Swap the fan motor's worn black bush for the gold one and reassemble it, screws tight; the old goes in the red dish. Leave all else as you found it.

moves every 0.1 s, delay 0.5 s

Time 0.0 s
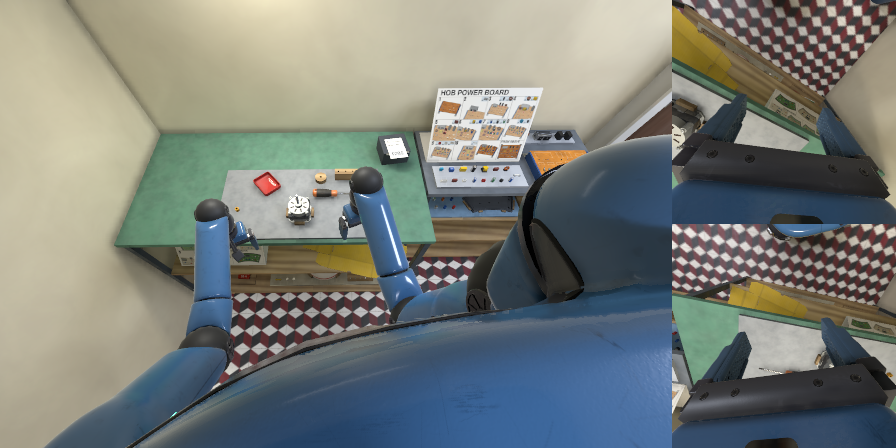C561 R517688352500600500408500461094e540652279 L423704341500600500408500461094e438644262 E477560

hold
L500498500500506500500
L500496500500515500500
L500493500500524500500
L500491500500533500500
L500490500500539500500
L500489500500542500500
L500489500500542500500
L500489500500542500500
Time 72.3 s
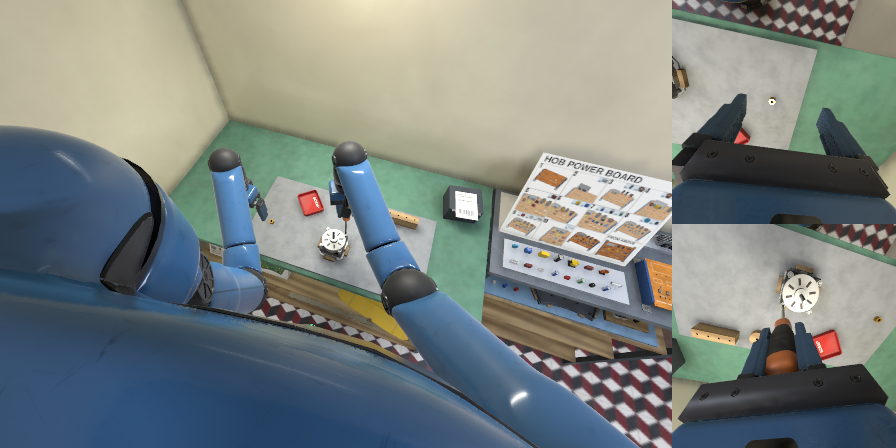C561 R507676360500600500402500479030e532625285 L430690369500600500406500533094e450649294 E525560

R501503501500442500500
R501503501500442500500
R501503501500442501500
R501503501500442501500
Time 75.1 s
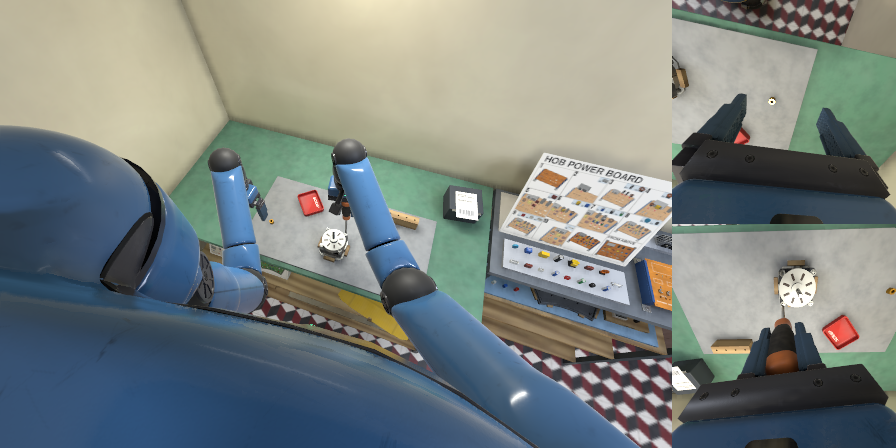C561 R507674360500600500404500528030e532624285 L430690369500600500406500533094e450649294 E525560

R501500501501557500500
R501501500501553500500
R501504499500533500500
R500507500500511500500
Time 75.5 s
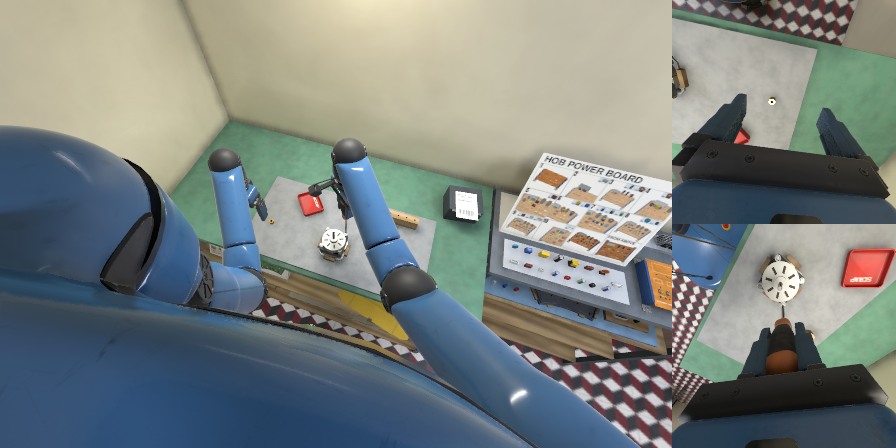C561 R507674361500600500459500591030e532624285 L430690369500600500406500533094e450649294 E525560

R500505500
hold
R500503500500500500500
hold
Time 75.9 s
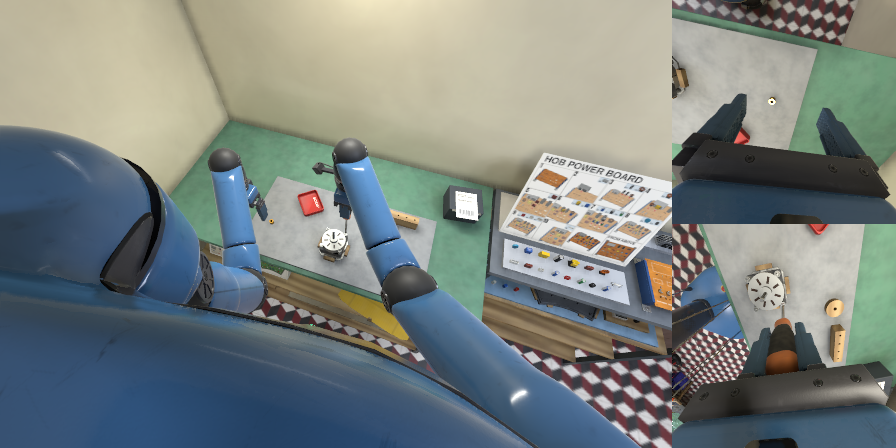C561 R508675361500600500537500593030e532624285 L430690369500600500406500533094e450649294 E525560

hold
R500503499500475500500
R499503499500451500500
R499503499500443500500
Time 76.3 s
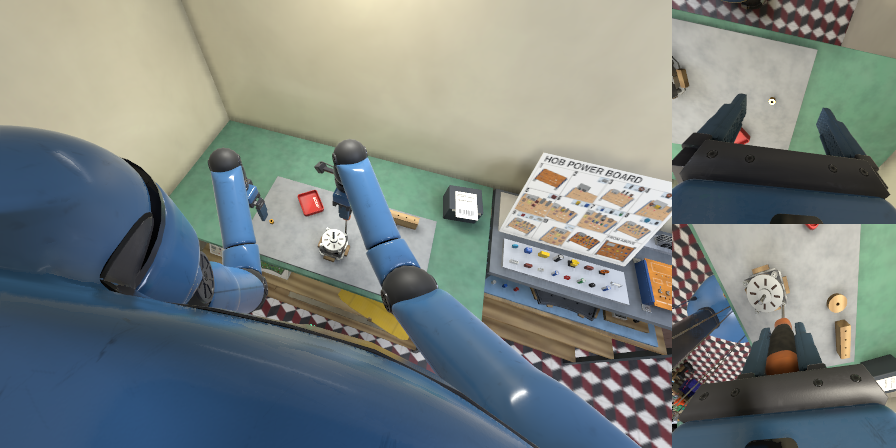C561 R508676361500600500541500591030e532624286 L430690369500600500406500533094e450649294 E525560

R500503498500442500500
R500503498500442501500
R500503499500442500500
R500503499500442500500
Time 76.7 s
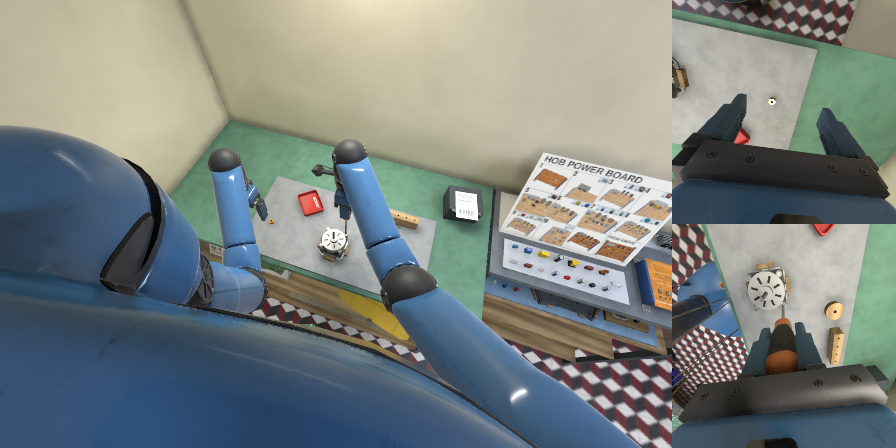C561 R507676361500600500517500599030e532623286 L430690369500600500406500533094e450649294 E525560

R500503499500442500500
R501503499500442500500
R501503499500442500500
R501503499500442500500
